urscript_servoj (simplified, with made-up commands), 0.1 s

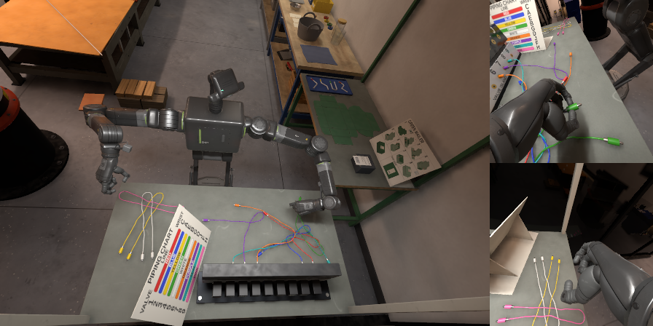R joints 143 93 -111 129 80 -84 73, 369 -365 1170, 17 31 -94, 87 -50 -1, 25, tips 16 19 106, 16 74 108, 6 44 74, -10 40 66, -21 39 60. L joints 69 80 -82 74 126 -93 -82, 312 482 935, -36 -3 -93, -19 98 4, 2, tips 17 -34 106, 20 -57 108, 7 -45 63, -10 -43 56, -22 -42 50. Torso joints 338. Base. Camera 821 5 2057, -56 14 -81, 3 99 15
right: servoj([2.4873, 1.6188, -1.9405, 2.2598, 1.4026, -1.4670, 1.2815])
right: rq_move(190)
right: set_thumb([0.016, 0.019, 0.106])
right: set_index([0.016, 0.074, 0.108])
right: set_middle([0.006, 0.044, 0.074])
right: set_ring([-0.010, 0.040, 0.066])
right: set_little([-0.021, 0.039, 0.060])
left: servoj([1.1992, 1.3890, -1.4332, 1.2875, 2.2052, -1.6151, -1.4240])
left: rq_move(249)
left: set_thumb([0.017, -0.034, 0.106])
left: set_index([0.020, -0.057, 0.108])
left: set_middle([0.007, -0.045, 0.063])
left: set_ring([-0.010, -0.043, 0.056])
left: set_little([-0.022, -0.042, 0.050])
set_torso([0.338])
set_base([0.000, 0.000, 0.0000])

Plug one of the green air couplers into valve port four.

right: rq_move(188)
right: set_thumb([0.017, 0.019, 0.106])
right: set_index([0.016, 0.074, 0.107])
right: set_little([-0.022, 0.039, 0.059])
left: servoj([1.1866, 1.4258, -1.4189, 1.3302, 2.2403, -1.5023, -1.2756])
left: rq_move(255)
left: set_thumb([0.019, -0.041, 0.103])
left: set_index([0.021, -0.048, 0.103])
left: set_ring([-0.011, -0.044, 0.056])
left: set_little([-0.021, -0.041, 0.051])
set_base([0.000, 0.000, -0.0003])
